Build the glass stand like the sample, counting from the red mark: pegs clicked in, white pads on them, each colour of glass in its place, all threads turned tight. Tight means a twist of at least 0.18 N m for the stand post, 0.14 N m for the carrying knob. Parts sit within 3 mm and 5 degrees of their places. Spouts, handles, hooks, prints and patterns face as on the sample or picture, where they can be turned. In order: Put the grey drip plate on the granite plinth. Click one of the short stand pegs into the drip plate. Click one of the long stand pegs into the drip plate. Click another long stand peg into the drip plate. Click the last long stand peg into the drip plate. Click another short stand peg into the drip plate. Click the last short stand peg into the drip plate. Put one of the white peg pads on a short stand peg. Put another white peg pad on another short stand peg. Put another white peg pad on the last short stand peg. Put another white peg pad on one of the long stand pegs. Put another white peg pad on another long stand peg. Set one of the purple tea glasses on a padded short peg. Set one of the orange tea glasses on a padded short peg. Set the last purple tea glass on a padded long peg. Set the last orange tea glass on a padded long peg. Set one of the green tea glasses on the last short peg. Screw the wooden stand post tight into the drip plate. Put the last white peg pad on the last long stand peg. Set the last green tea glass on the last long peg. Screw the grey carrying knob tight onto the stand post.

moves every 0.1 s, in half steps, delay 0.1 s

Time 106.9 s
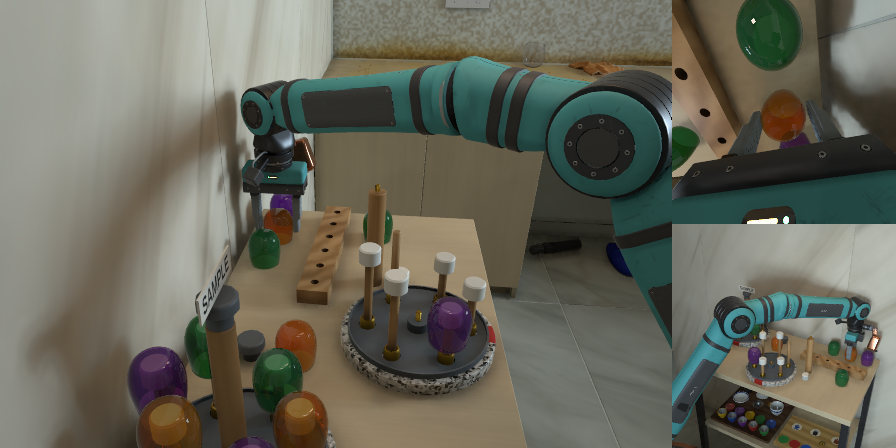C529 R468631482500600500401500511056

R508432486
R513406476
R522394456
R531394439
R542406420
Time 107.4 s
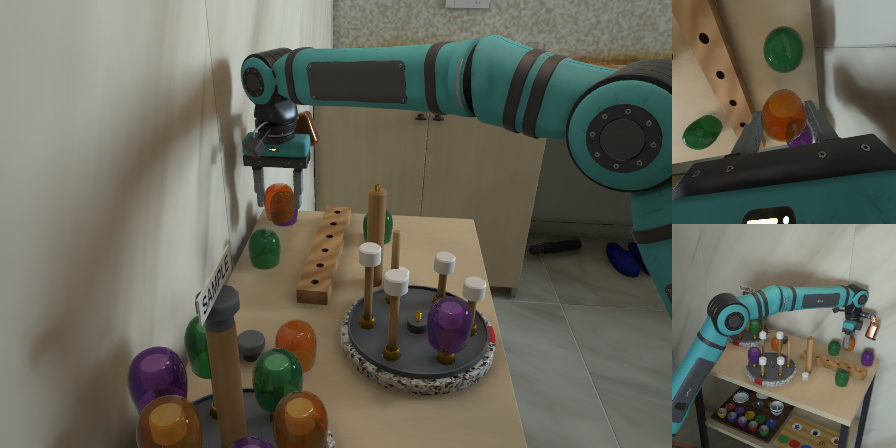C529 R472610474500600501401500511056

R551416410
R560430402
R565440399
R571452398
R577460399
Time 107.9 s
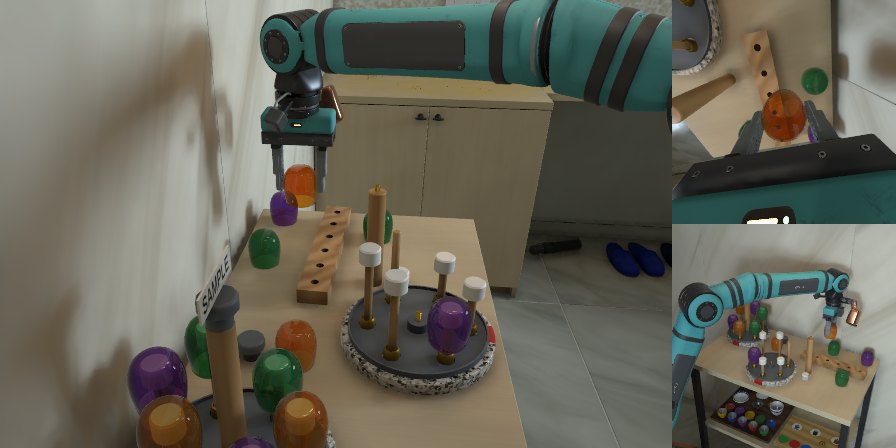C529 R485598454500600501401500511056

R581468399
R587472400
R591476404
R596480408
R598484412
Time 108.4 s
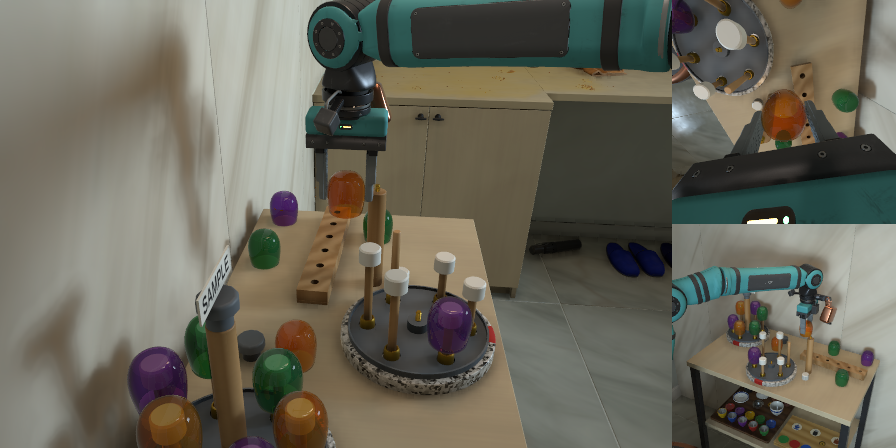C529 R506592431500600501401500511056

R602488414
R605492419
R610498423
R612508429
R610518435
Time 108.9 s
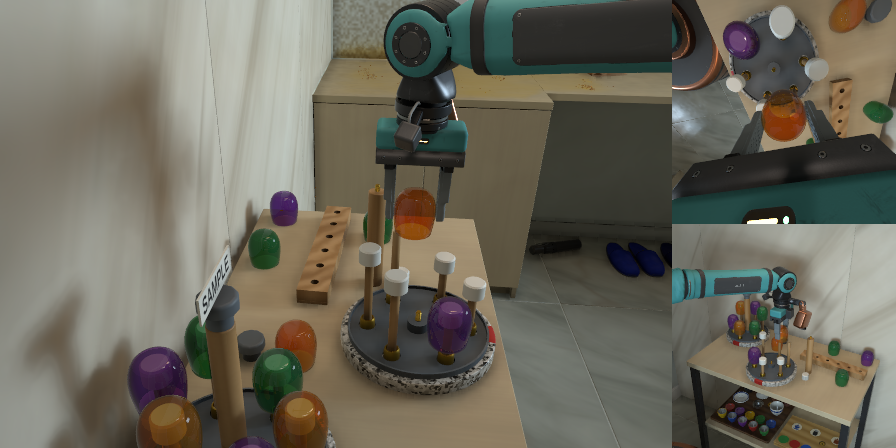C529 R530592413500600501401500511056

R596532446
R578544459
R548544475
R526536489
R510520496
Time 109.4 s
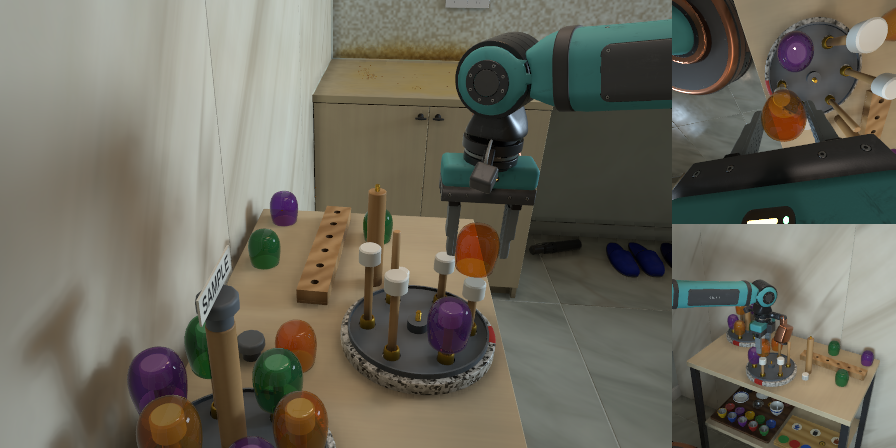C529 R543601406500600500401500511056

hold
hold
hold
R501512497
R502528496
R502548496
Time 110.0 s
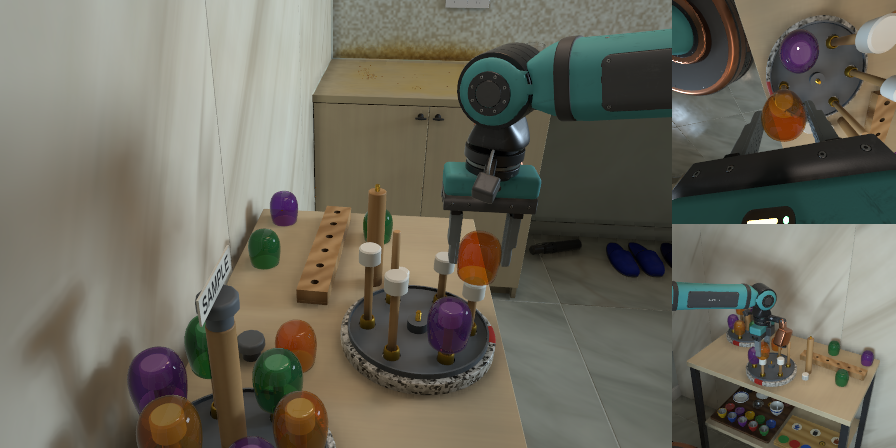C529 R543603406500600500401500511056

R502556499
R502560499
R502554499
R502540499
R502524499
